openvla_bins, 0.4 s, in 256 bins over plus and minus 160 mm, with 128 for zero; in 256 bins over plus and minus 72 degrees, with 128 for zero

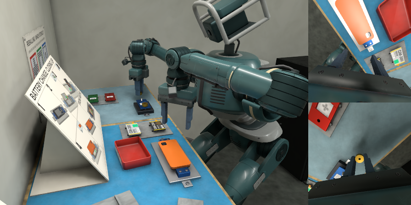R -70 -51 1160, 0 92 40, 40 -37 84, 24. L 71 64 780, 0 92 38, -88 -18 43, 70. Base. Camera 442, -1 -92 -39

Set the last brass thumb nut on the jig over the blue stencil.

129 117 120 128 65 100 42 128 128 128 128 128 128 162 128 128 128
